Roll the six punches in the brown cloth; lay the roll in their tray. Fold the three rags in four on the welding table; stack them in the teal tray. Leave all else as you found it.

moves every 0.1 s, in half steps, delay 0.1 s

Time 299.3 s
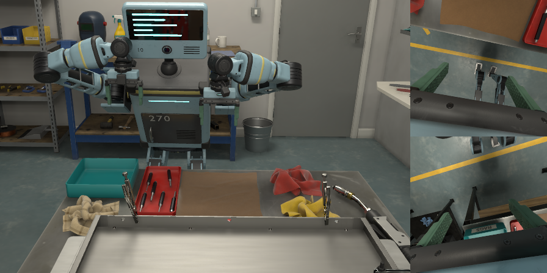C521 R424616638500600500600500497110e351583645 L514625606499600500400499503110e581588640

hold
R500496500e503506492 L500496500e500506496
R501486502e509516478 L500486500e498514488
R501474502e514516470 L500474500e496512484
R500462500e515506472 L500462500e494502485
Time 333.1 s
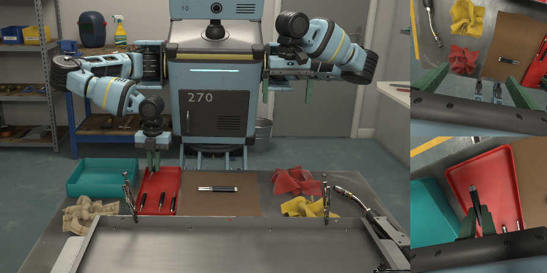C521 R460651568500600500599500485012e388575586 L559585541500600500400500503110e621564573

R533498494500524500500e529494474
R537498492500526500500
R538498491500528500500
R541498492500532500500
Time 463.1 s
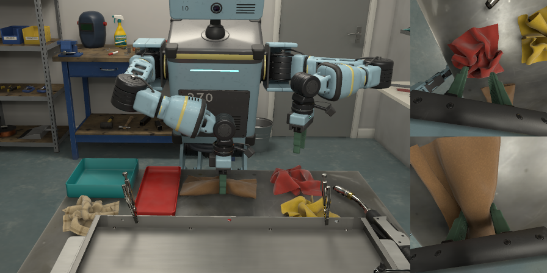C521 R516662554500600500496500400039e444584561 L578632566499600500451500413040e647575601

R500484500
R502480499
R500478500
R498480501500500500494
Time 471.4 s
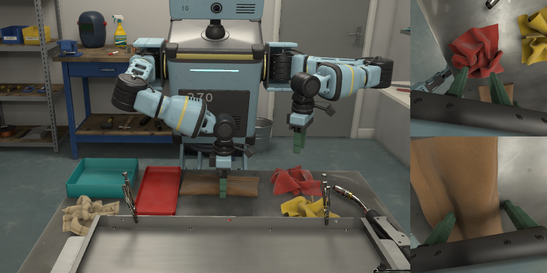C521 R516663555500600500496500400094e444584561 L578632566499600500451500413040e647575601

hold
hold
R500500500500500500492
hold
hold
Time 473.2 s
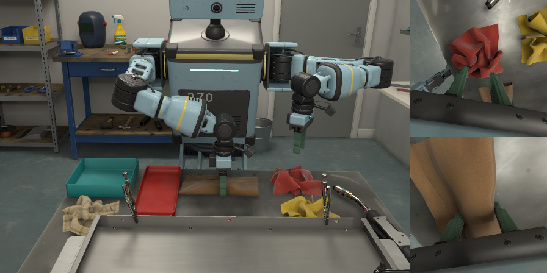C521 R516663554500600500496500400054e444584561 L578632566499600500451500413040e647575601

hold
hold
R500500500500500500490
R499500498500500500490
R499502498498500501490
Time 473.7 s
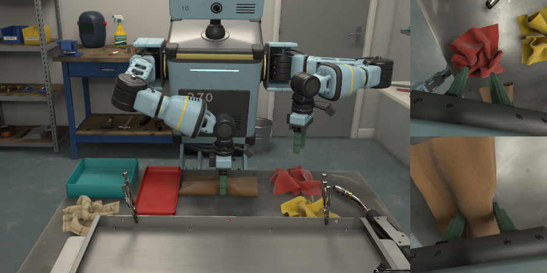C521 R516662554500600501496501400052e444584561 L578632566499600500451500413040e647575601

hold
hold
hold
hold
hold
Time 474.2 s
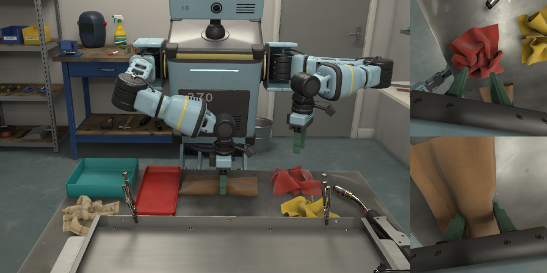C521 R516662554500600500496500400052e444583561 L578632566499600500451500413040e647575601

R501504497
hold
hold
R498504496
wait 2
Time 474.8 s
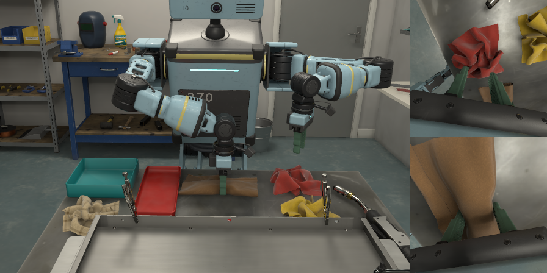C521 R516662554500600500496500400052e444583561 L578632566499600500451500413040e647575601

hold
hold
R501504497
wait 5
R499502498
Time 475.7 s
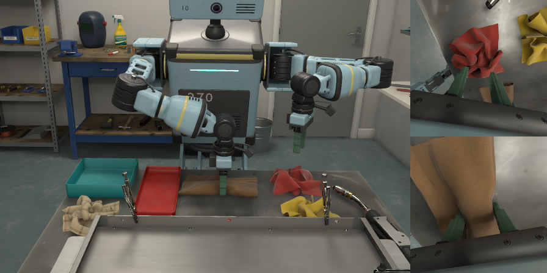C521 R516662554500600500496500400052e444584561 L578632566499600500451500413040e647575601

R499500498
R499498498
hold
R500496500
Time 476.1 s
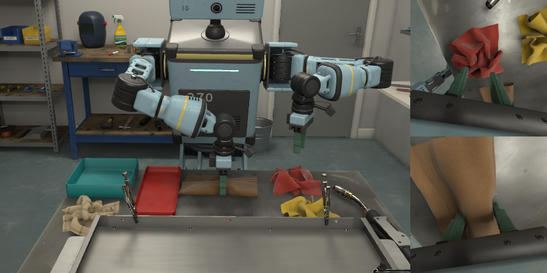C521 R516662554500600500496500400052e444583561 L578632566499600500451500413040e647575601

R500492500
R500492500500500500490
R500494500502500499490
R502494499502500499490
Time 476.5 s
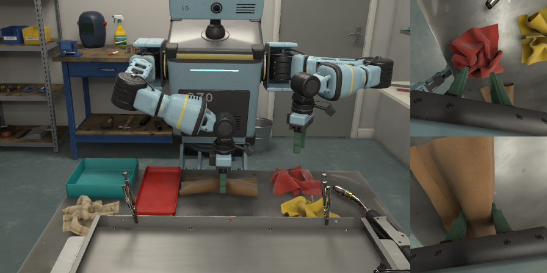C521 R516661554500600499496499400043e444583561 L578632566499600500451499413040e647575601

R501492502502500499490
R500498500500500500490
R500496500500500500490
R500494500500500500490
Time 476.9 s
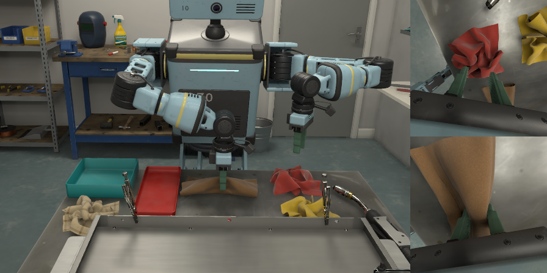C521 R516659553500600500496500400029e443582561 L578632566499600500451500413040e647575601

R500494500500500500490
R500492500500500500490
R500490500500500500490
R500488500500500500490
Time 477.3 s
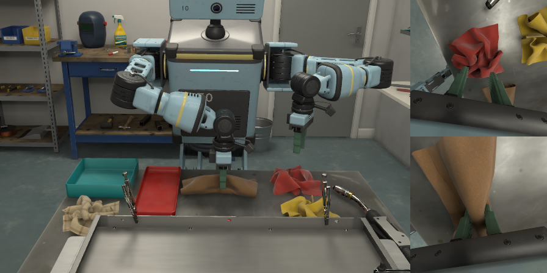C521 R516658554500600500496500400021e443581561 L578632566499600500451500413040e647575601

R500490500500500500492
R500486500500500500492
R500486500500500500492
R500486500
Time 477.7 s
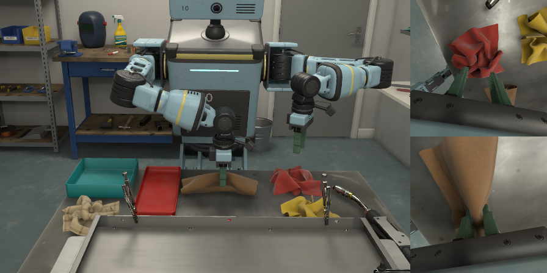C521 R516656553500600500496500400017e443580561 L578632566499600500451500413040e647575601

R500486500
R500482500
R500482500
R502484499
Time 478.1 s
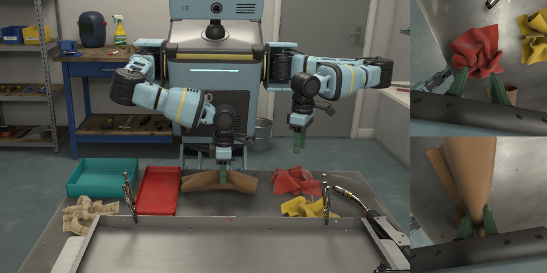C521 R516654553500600500496500400017e442579561 L578632566499600500451500413040e647575601

R501488502
R501490502
R500492500
R500494500
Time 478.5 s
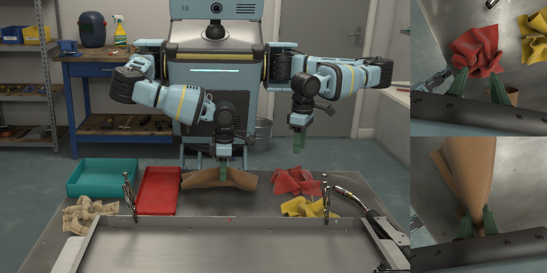C521 R516652554500600500496500400017e442578561 L578632566499600500451500413040e647575601

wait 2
R500496500
hold
R500492500
R498482501500498500500
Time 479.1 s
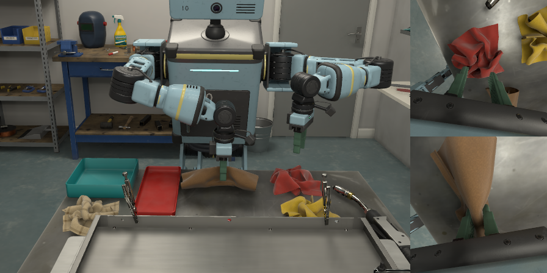C521 R516651553500600500496500400017e442578561 L578632566499600500451500413040e647575601

R496470500500494500500
R493460499500492500500
R493452499500490500500
R493450499500490500500
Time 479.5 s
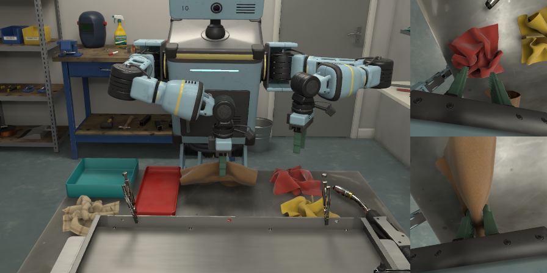C521 R515646553500600500500500400017e441575562 L578632566499600500451500413040e647575601

R490454498500488500500
R489462501501488502500
R489470501501488502500e493478504
R490480498500486500500e490484503
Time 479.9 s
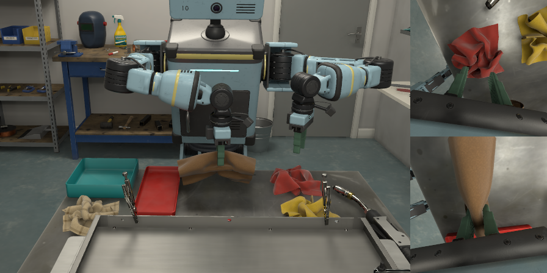C521 R513637553500600500509500400017e438570562 L578632566499600500451500413040e647575601

R488488499500484500500e488492502
R488490499500484500500e488496502
R488488499500482500500e486494503
R487490500500480500500e486496503
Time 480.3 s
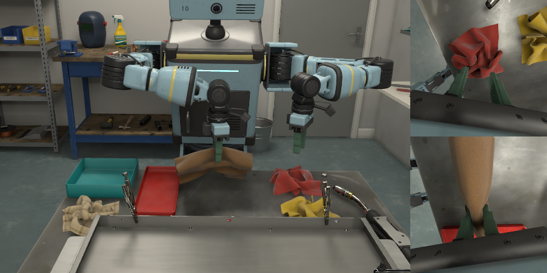C521 R511634553500600500520500402017e436568563 L578632566499600500451500413040e647575601

R484492499500480500500e486498503
R484490499500478500500e484496504
R484492499500476500500e486498503
R484492499500476500500e486496503
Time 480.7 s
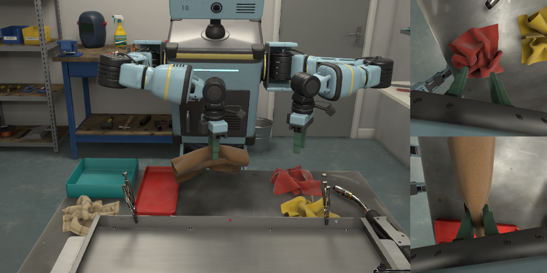C521 R507633553500600500537500407017e432567564 L578632566499600500451500413040e647575601

R484492499500476500500
R482492500500474500500
R481492498500474500500
R482492500500474500500
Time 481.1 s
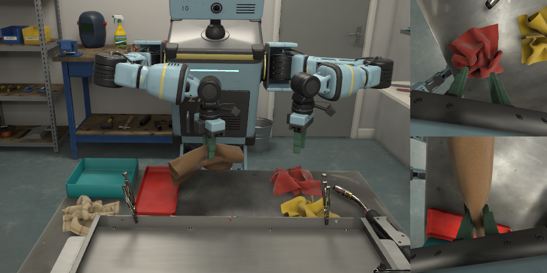C521 R504632553500600500552500414017e429567564 L578632566499600500451500413040e647575601

R482492500500474500500
R482494500500472500500
R479494499500472500500
R479494499500474500500
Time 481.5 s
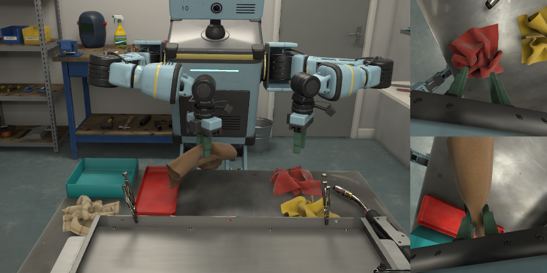C521 R499631553500600500570500428017e424568566 L578632566499600500451500413040e647575601

R479494499500474500500
R480494501501474502500
R480494501501474502500
R482496500500474500500
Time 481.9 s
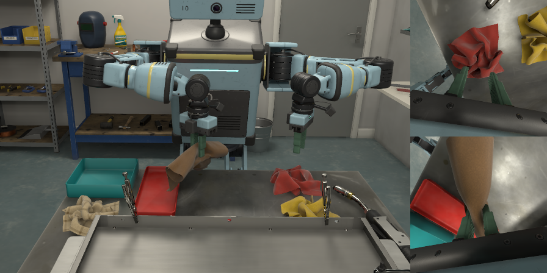C521 R495631553500600500581500441017e421568566 L578632566499600500451500413040e647575601

R481496498500476500500
R479496499500476500500
R479496499500476500500
R479496499500478500500
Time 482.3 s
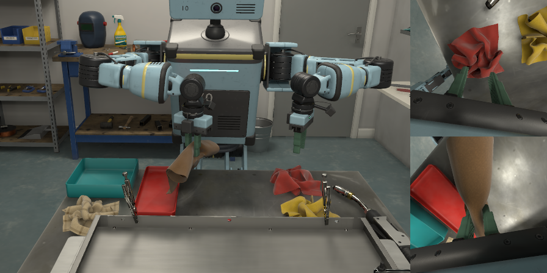C521 R491630553500600500591500460017e416569568 L578632566499600500451500413040e647575601

R478496500500478500500
R475498499500476500500e480494510
R475500499500474500500
R475500499500476500500
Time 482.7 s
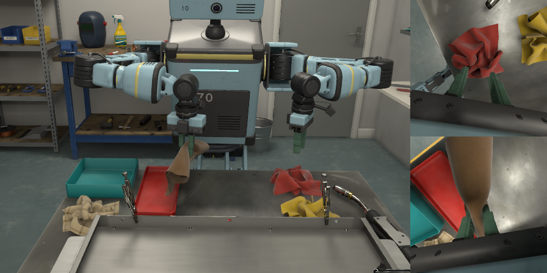C521 R486631553500600501597500474016e412569570 L578632566499600500451500413040e647575601

R476500501500476500500
R478498500498478501500
R479498499498482501500
R484500499500488500500
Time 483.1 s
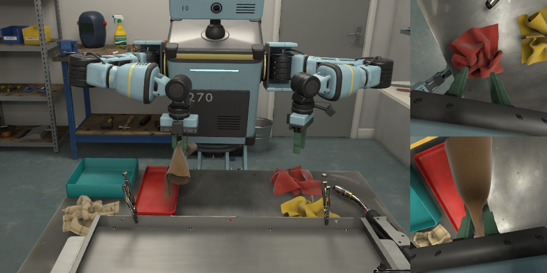C521 R481631553500600500600500492016e408569572 L578632566499600500451500413040e647575601

R489498501500492500500
R496496500500496500500
hold
hold
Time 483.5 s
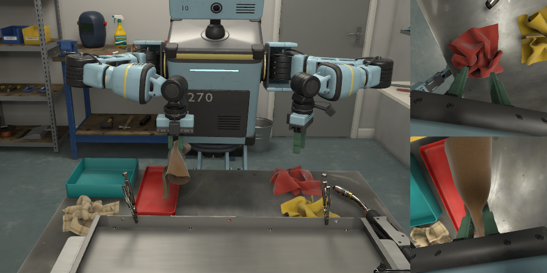C521 R478632553500600500600500499016e405570573 L578632566499600500451500413040e647575601

hold
hold
hold
hold
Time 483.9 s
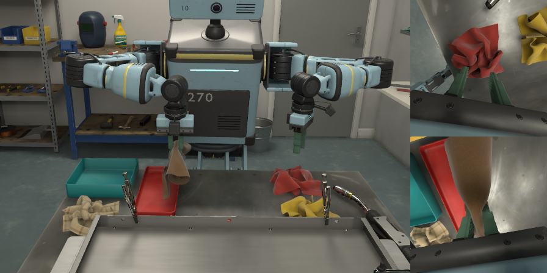C521 R479632553500600500600500498016e405570573 L578632566499600500451500413040e647575601

R509498500
R516498501
R524500499500502500500
R529500499
R531502500500502500500
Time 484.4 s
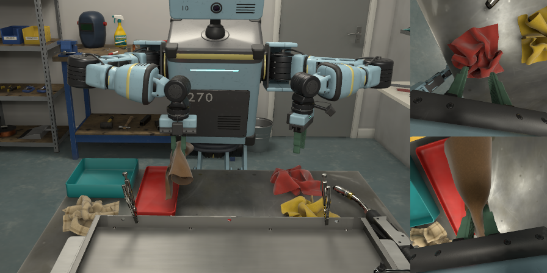C521 R482632552500600500600500498016e408570572 L578632566499600500451500413040e647575601

R531502500
R530504500500502500500
R530504500
R524506499
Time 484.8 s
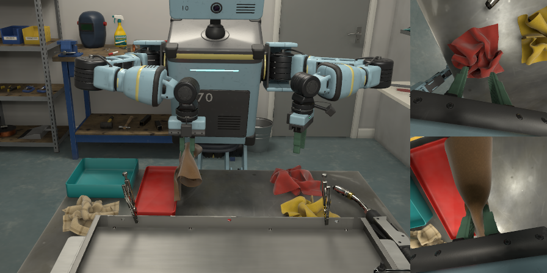C521 R488633552500600500600500496016e414571569 L578632566499600500451500413040e647575601

R520508499
R514516502
R512522501e515506494
R509528500e509510495
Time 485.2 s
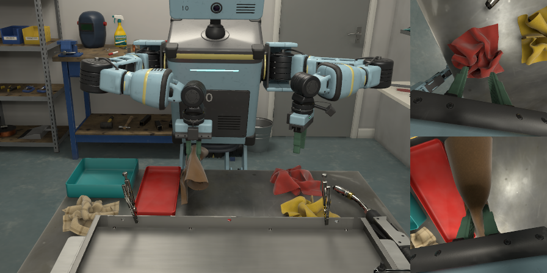C521 R493637552500600500600500496016e419573567 L578632566499600500451500413040e647575601

R507530501e509514495
R501528502e502516499
R493520499e496512502
R480518501e483508506
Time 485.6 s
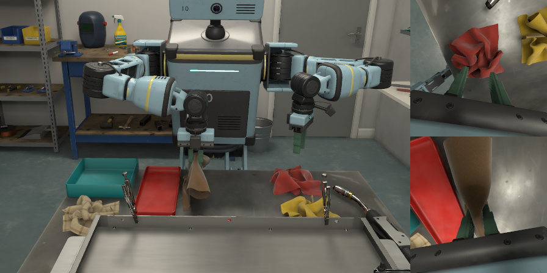C521 R494643552500600500600500496016e420576566 L578632566499600500451500413040e647575601

R471518501e475508508
R469508500e472502510
R470502502e470500511
R469498500e472498512
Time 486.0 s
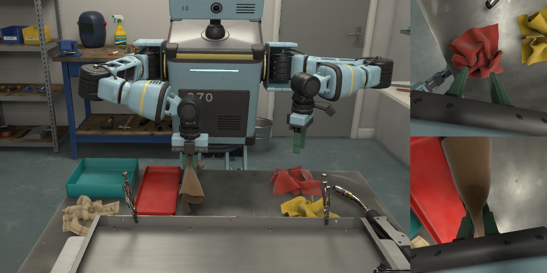C521 R489647552500600500600500496016e416577568 L578632566499600500451500413040e647575601

R469496500e471496513
R469496500e473496514
R467496501e472498515
R467496501e470496516
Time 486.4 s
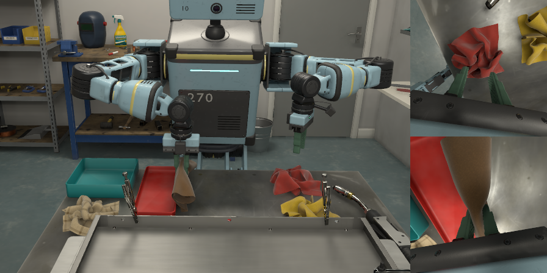C521 R482647552500600500600500496016e410577570 L578632566499600500451500413040e647575601

R467498501e474498516
R469496500e474496516
R470498502e474498516
R470498502e472500516
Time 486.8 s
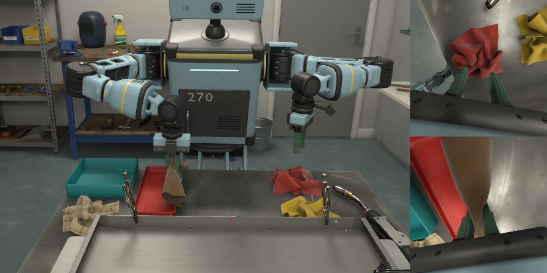C521 R474648553500600500600500496016e402577575 L578632566499600500451500413040e647576601

R470494500e475496517
R469498500e475498517
R470502502e475500517
R471502501e478500518
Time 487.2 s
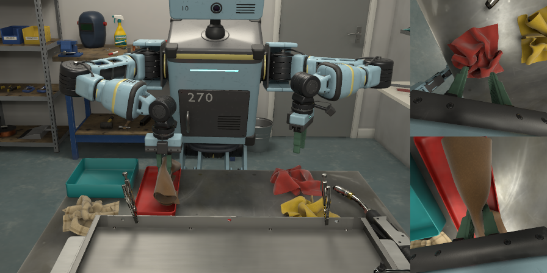C521 R468648553500600500600500496016e398577578 L578632566499600500451499413040e647575601

R473498500e481498516
R479498499e486498512
R485500501e488500508
hold
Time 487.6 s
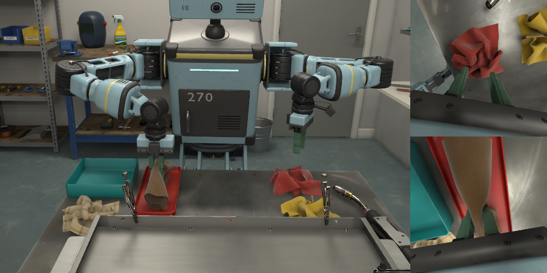C521 R463649553500600500600500496016e394577581 L578632566499600500451500413040e647575601

R498496501
hold
hold
hold
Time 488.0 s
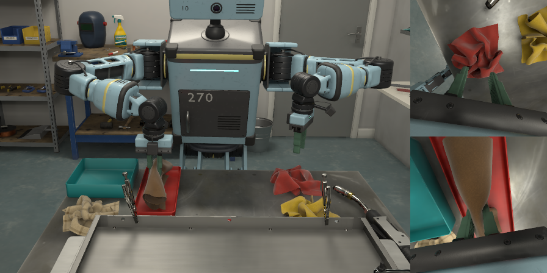C521 R462648553500600500600500496016e393577582 L578632566499600500451500413040e647575601

hold
R498500501
R498504501
R497508499
R497508499
